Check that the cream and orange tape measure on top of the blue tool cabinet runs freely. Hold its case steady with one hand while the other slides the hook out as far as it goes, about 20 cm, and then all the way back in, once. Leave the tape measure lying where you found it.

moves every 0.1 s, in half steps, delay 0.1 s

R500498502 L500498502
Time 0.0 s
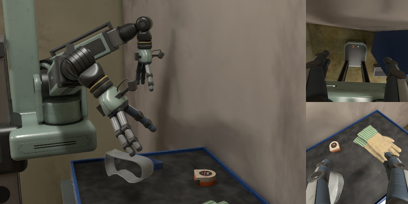C514 R494584497563576486472505404126t500425646i512574647m488574647e447544529 L492583669500600500532500405127t500575645i512426647m488426647e470533673

hold
hold
hold
L502500502
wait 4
R502498502t500501500i500499500m500499500
R506496508498496502500t500512500i500488500m500488500
R512496514496492506500
R519494523492484510500t500511499i500489499m500489499
R525494529488478514500t500507499i500490499m500490499
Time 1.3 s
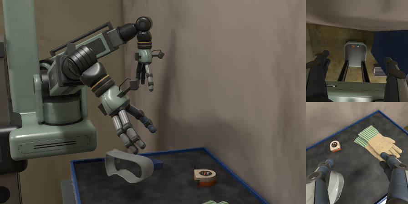C514 R495583499561578487476502403107t500437646i512561647m488561647e449543530 L492583669500600500532500405127t500575645i512426647m488426647e470533673

R531494533486472516500t500506500i500489500m500489500
R533494535483468518500t500506500i500489500m500489500
R535494537483464520500t500506500i500495500m500495500
R537494539481464521500t500507500i500496500m500496500
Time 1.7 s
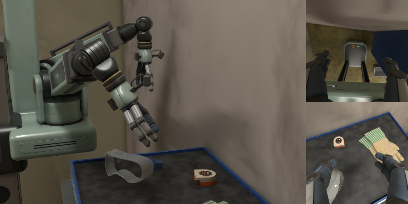C514 R501583505555583490494491401088t500445646i512550647m488550647e456540532 L492583669500600500532500405127t500575645i512426647m488426647e470533673

R537496539481464521500t500499500i500497500m500497500
R537496539481464521500t500510501i500487500m500487500
R537498537483464520500t500503500i500499500m500499500
R537498537483464520500t500508500i500496500m500496500
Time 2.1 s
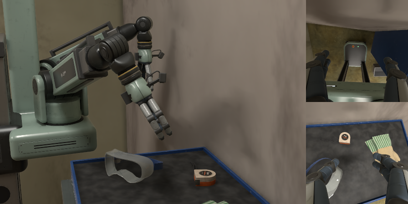C514 R507583511546588491518481403073t500452646i512542647m488542647e466537536 L492583669500600500532500405127t500575645i512426647m488426647e470533673

R537500537481464519500t500499499i500506500m500506500
R537500539481464521500i500504500m500504500
R537502539481466521500
R537502537483466522500
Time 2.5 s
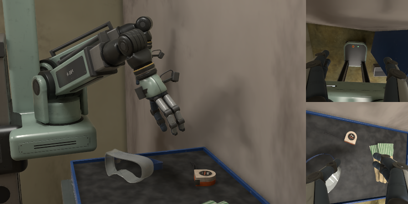C514 R512583517538592490538475411078t500451645i512547647m488547647e473536540 L492583669500600500532500405127t500575645i512426647m488426647e470533673

R537506537483464520500
R537508535483464520500
R539510535481464519500
R539512535481464521500
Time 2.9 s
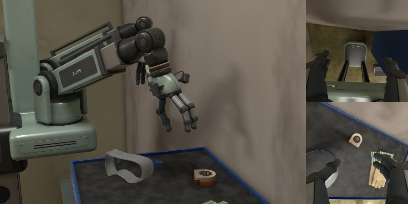C514 R518584523529595488559472424079t500451645i512547647m488547647e482535545 L492583669500600500532500405127t500575645i512426647m488426647e470533673

R537514533481464521500
R537518531481466521500
R535522529481466519500
R535526525483464520500
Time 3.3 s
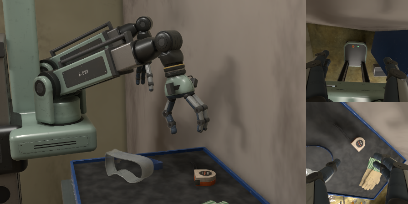C514 R525588529518596481579474444079t500451645i512547647m488547647e495537554 L492583669500600500532500405127t500575645i512426647m488426647e470533673

R533532521483464520500
R532534517481464521500
R528540511481464521500
R524542507481464521500
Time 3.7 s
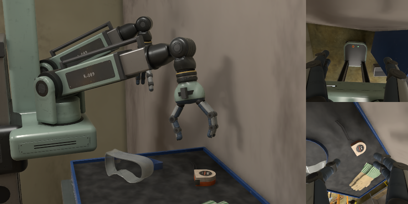C514 R530593531512596475591479463079t500451645i512547647m488548647e501541558 L492583669500600500532500405127t500575645i512426647m488426647e470533673

R518544501483466520500
R514542496483466520500
R510540494483470518500
R508538494486474516500
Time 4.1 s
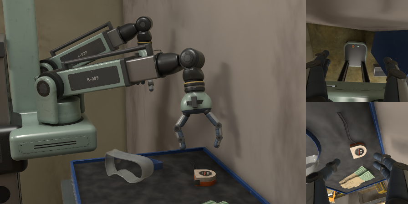C514 R534602531506594466599489487079t500451645i512548647m488548647e508550562 L492583669500600500532500405127t500575645i512426647m488426647e470533673

R504532492490482510500
R502526492494488506500
R500516494
hold
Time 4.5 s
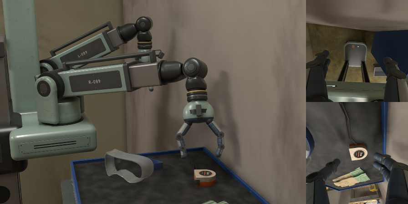C514 R534607529504592462600494496079t500451645i512548647m488548647e509554563 L492583669500600500532500405127t500575645i512426647m488426647e470533673

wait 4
R500496502
hold
R500496504
hold
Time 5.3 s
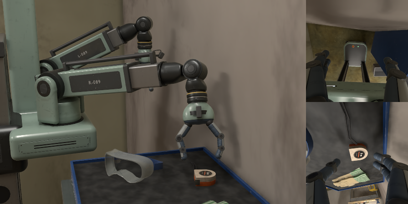C514 R534607529504592462600494496079t500451645i512548647m488548647e509554563 L492583669500600500532500405127t500575645i512426647m488426647e470533673

hold
hold
R504510496500498500500t500506500i500495500m500495500
R506524492500496500500
R508538486500494500500i500495500m500495500
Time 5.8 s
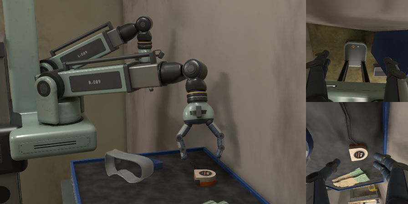C514 R534608529505592462600494497075t500453645i512546647m488546647e509556563 L492583669500600500532500405127t500575645i512426647m488426647e470533673

R508546484500494500500t500508500i500494500m500494500
R507548482t500501500i500499500m500499500
R504546484
R502536486
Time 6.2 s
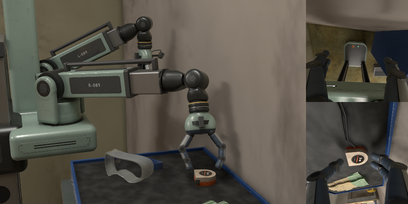C514 R536616526506592462600494500065t500459645i512541647m488541647e510562560 L492583669500600500532500405127t500575645i512426647m488426647e470533673

R500524490
R500512496
hold
hold
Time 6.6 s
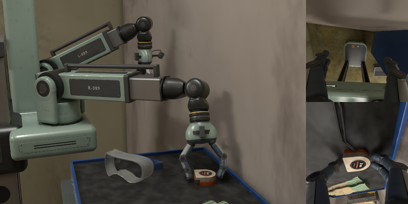C514 R536621524506592462600494500067t500457645i512542647m488542647e510565559 L492583669500600500532500405127t500575645i512426647m488426647e470533673

hold
Rt500506500i500494500m500494500
Rt500503500i500498500m500498500
Rt500514498i500489499m500489499
Rt500505500i500495500m500495500
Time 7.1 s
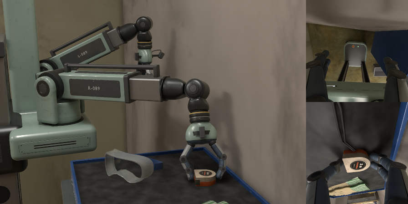C514 R536621524506592462600494500061t500461645i512539647m488539647e510565559 L492583669500600500532500405127t500575645i512426647m488426647e470533673

Rt500505500i500495500m500495500
Rt500504500i500497500m500496500
Rt500518496i500487498m500486498
Rt500530490i500478494m500477494
Rt500533488i500475493m500473493
Rt500533488i500474493m500472493
Rt500531489i500475494m500473493
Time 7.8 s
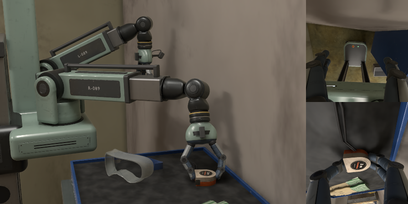C514 R536621524506592462600494500049t500467645i512533646m488534647e510565559 L492583669500600500532500405127t500575645i512426647m488426647e470533673

Rt500530490i500476494m500474493
Rt500529490i500477494m500475493
Rt500528491i500478495m500476494
R500496500m500477494 L498498500t500495500i500506500m500506500
R500484500t500527491i500479495 L498496494498502496500t500488500i500512500m500512500
R498470500500502498500 L496494484498506492500t500488500i500512500m500512500
R496458502504512494500 L495490472496510486500t500490500i500511500m500511500
R494452502506522488500 L497486460495516480500t500493500i500511500m500511500
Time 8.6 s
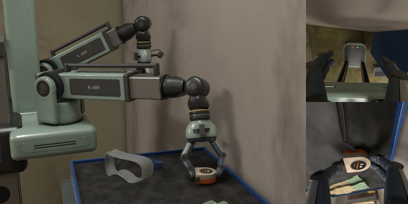C514 R536618524506592462600493499049t500467645i512533646m488534647e510564559 L492583667503600499530499405109t500563646i512438647m488438647e469533672

R492452502510532484500 L509478450493520474500t500495500i500511500m500511500
R492456500513536482500 L524468441491522470500t500495500i500511500m500511500
R490460500515538482500 L532462435491524468500t500494500i500511498m500511498
R490462500515540482500 L536460433491524468500t500492500i500511494m500511494
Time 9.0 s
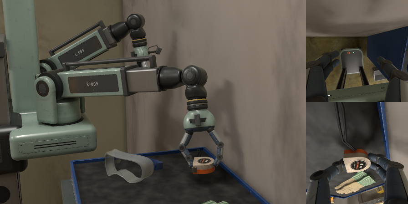C514 R535610524508594468596484477049t500467645i512533646m488534647e508555556 L495578656520598493515490402086t500556646i512453647m488453647e462530666

R488462502515540482500 L536460431491524468500t500491499i500512488m500512488
R486462502515540482500 L534462429491524468500t500491499i500512486m500512486
R484464502515540482500 L532464427491524468500t500491495i500511490m500511490
R484464502514540484500 L532466427491524466500t500491492i500511495m500511495
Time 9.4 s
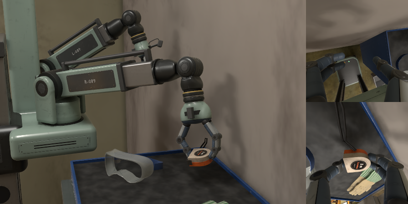C514 R532604524512596474585477453049t500467645i512533646m488534647e504550553 L502571643537592484498484401059t500545644i512469632m488469632e459528661

R482466501516540484500 L532468427491524466500t500490488i500510498m500510498
R480466503516542486500 L532470427491526466500t500489488i500506499m500506499
R478468503516542486500 L532472425491526468500t500490491i500505499m500505499
R478468503516542486500 L532476425489524468500t500492496i500503500m500503500
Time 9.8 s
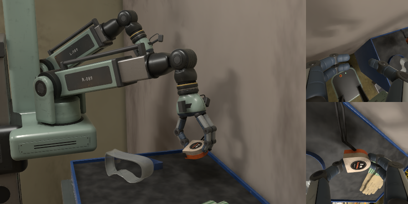C514 R529599525514597480568476431049t500467645i512533646m488534647e500545550 L508566630551582474480481404037t500531631i512477631m488477631e457528655

R476470503516540486500 L530480423489524468500t500494499
R476470505518540489500 L530486425491524466500t500495500
R474472505518540491500 L530492425491524466500t500495500
R474472507518542491500 L530496427491524466500t500493498i500503498m500503498
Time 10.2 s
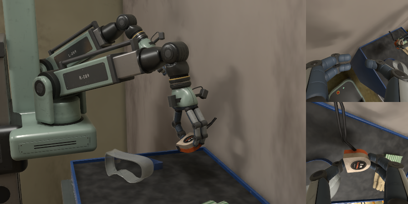C514 R526594525517597486550479416049t500467645i512533646m488534647e496542549 L513563618560571463465482408029t500525629i512480631m488480631e457531652

R474474507518542491500 L528502429491526468500t500499499i500502499m500502499
R474474509518542491500 L528506431491526468500t500496498i500505498m500505498
R474474509520540493500 L526514435491524468500t500500501i500499501m500499501
R472476511520540495500 L524520437489524468500
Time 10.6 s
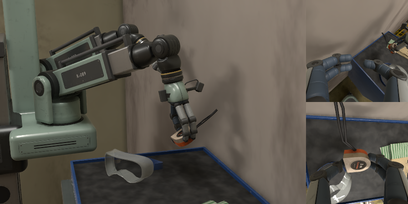C514 R520590527521598493523488403049t500467645i512533646m488534647e490538546 L519564603567554449446487417021t500520628i512483629m488483629e458540646

R472476511520540495500 L520526441489524468500
R472478513520542495500 L518528446491526466500
R472478515520542495500 L513532452491526466500
R471480517522542497500 L509534458491524468500
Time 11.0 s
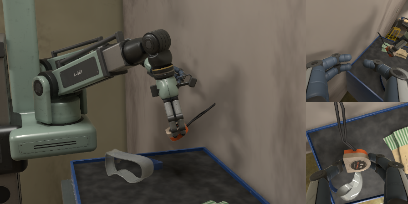C514 R515586529523597500498500400049t500467645i512533646m488534647e484535545 L522569592567537436432495427024t500521629i512481630m488481630e461551644

R473480519522540497500 L503534466491524468500
R473482521522540499500 L499534470491524468500
R475482523522540499500 L493532476491524468500
R479482525522540499500 L487532480491524468500
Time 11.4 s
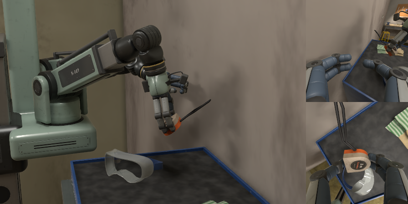C514 R511584531525597506477512403049t500467645i512533646m488535647e480534544 L522574586563523426423504436024t500521629i512480630m488480630e462560644

R485484530522540499500 L480526485491524466500
R489486532522540501500 L476522487491524466500
R495488534522540503500 L470516491491524466500
R503490534524540503500 L466510493491524466500
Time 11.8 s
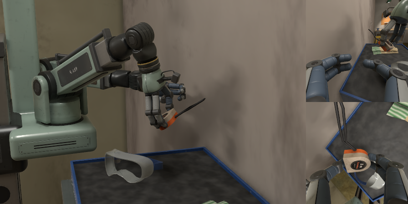C514 R509581537528595513452526416049t500467645i512533646m488535647e476533546 L518579582553506416416518448024t500521629i512480630m488480630e464574646

R509490534524540503500 L460506497491526466500
R515492532524540503500 L460502497491526466500
R519494531524538503500 L470502493491526468500
R523496529524538505500 L486504484491524468500
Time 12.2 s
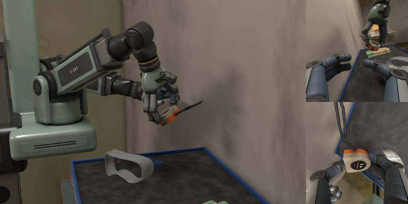C514 R510580542530593519435535432049t500467645i512533646m488535647e476533547 L512580581542493409415531459024t500521629i512480630m488480630e464580648

R525496527524538505500 L511508470491524468500
R525496525524536507500 L531512459491522470500
R525496523522534505500 L545516451495516480500
R523498519520528505500 L549518449496508490500
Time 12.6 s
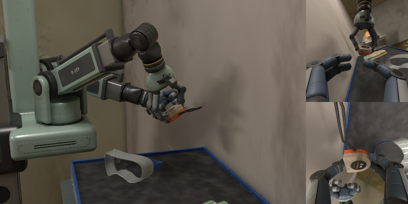C514 R515580547532591526419541457049t500467645i512533646m488535647e479534547 L515582575525481405417546469024t500521629i512480630m488480630e477588643

R520498517516522504500 L541514457498504496500
R516496512510514502500 L531510471
R510496508506508502500 L516504486
R504496506502504500500 L506500496
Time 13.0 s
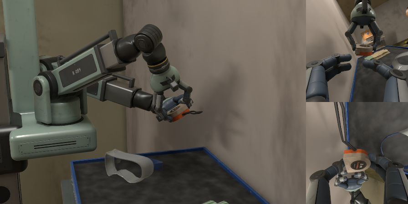C514 R518580549533590529415542469049t500467645i512533646m488535647e481535547 L520584568523480405417548470024t500521629i512480630m488480630e484591638

hold
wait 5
L500496504
hold
hold
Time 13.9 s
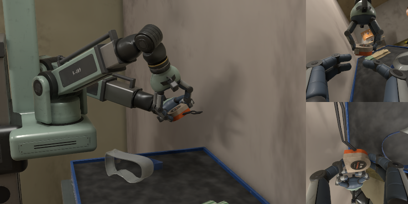C514 R518580549534589529415542470049t500467645i512533646m488535647e481535547 L521584568523480405417547470024t500521629i512480630m488480630e485591638

hold
L504496494
L506492484502500500500
L509490472502498500500
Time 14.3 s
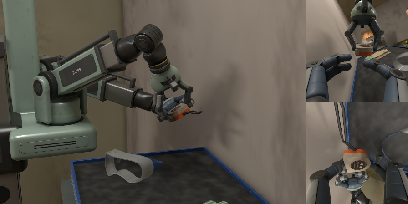C514 R518580549534589529415542470049t500467645i512533646m488535647e481535547 L521583567523481405417547470024t500521629i512480630m488480630e485590637

L509488464
L507490462
L507490466
L507492474
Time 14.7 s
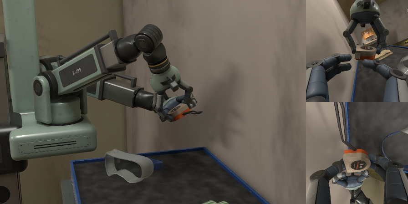C514 R518580549534589529415542470049t500467645i512533646m488535647e481535547 L523582561524481405417548470024t500521629i512480630m488480630e486589632

L505494482
hold
hold
L500496500t500501501
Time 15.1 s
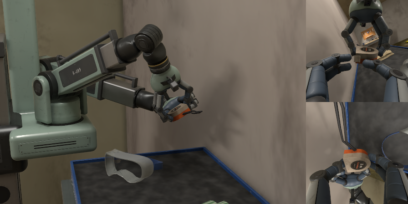C514 R518580549534589529414542470049t500467645i512533646m488534647e481534547 L523582558524481405417548470023t500520629i512480630m488480630e487588629

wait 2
Lt500496501i500505500m500505500
hold
Lt500496501i500505500m500505500
Lt500497501i500505500m500505500
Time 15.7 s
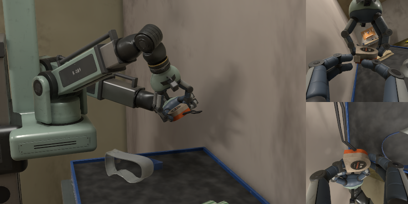C514 R519580549534589529414542470049t500467645i512533646m488534647e481534547 L523581558524481405417548470015t500517629i512485631m488485631e487588629

Li500505500m500505500
Lt500497500i500505500m500505500
Lt500497500i500500499m500505500
R500498504 Lt500496500i500499500m500505500
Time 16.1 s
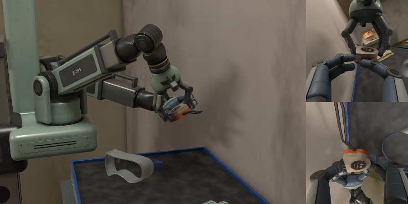C514 R518580549534589529414542470049t500467645i512533646m488535647e481534547 L523581558524481405417548470009t500514629i512488631m488490631e487588629

Lt500501501m500505500
Lt500501500i500501499m500500499
Lt500499499i500504499m500500499
Lm500500499
Lt500498499
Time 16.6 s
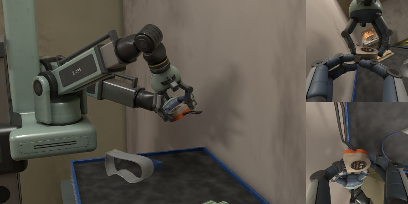C514 R519580549534589529414542470049t500467645i512533646m488535647e481535547 L523581558524481405417548470006t500513628i512488630m488493630e487588629

Lm500501499
Lt500497499
Lm500501500
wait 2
L498500512
L495502524
L491506546i500504499m500501500
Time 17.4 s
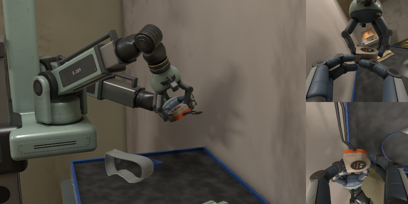C514 R519580549534589529415542470049t500467645i512533646m488535647e481535547 L523581558524481405417548470005t500513629i512488631m488494630e487588629

L484510566
L480514583
L475516595
L475518599
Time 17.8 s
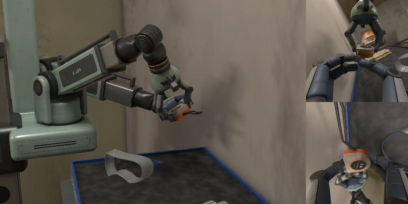C514 R518580549534589529415542470049t500467645i512533646m488535647e481535547 L520584570524481405417548469004t500513629i512489631m488495629e483590641

L475518601
L475518601
L475516599
L477516593
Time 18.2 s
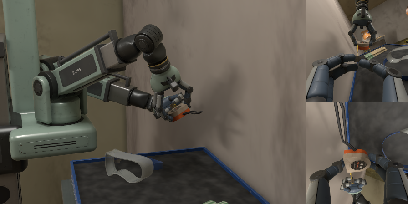C514 R518580549534589529415542470049t500467645i512533646m488535647e481535547 L517587585524481405418548469004t500513629i512489631m488495629e479592652

L480516585
L482512576
L484510564
L489508548
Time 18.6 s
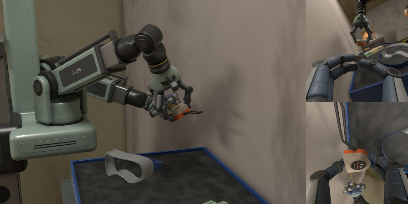C514 R518580549534589529415542470049t500467645i512533646m488535647e481535547 L513590600524481405418548469004t500513629i512489631m488495629e474594664

L493504532
L495502518
L498500508
Lt500496498i500504498m500501500
